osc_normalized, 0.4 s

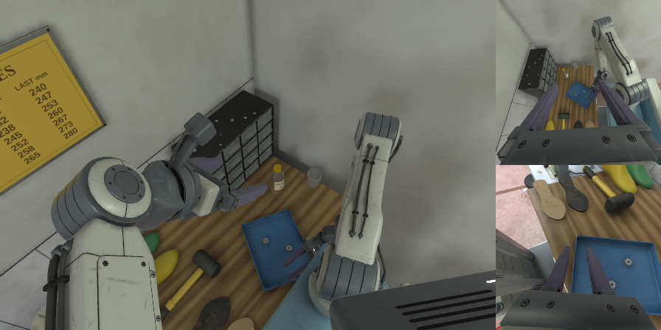R 434 -232 112, 35 61 -71, 86 -51 -1, 32. L 491 -123 695, 7 -73 -68, -100 -7 -3, 80. Camera 274 71 1087, 43 -44 -78, -77 -64 -6

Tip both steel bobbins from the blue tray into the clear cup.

[0.000, 0.061, -0.348, 0.010, -0.020, -0.015, 0.20, 0.000, 0.000, 0.000, 0.000, 0.000, 0.000, -1.00]
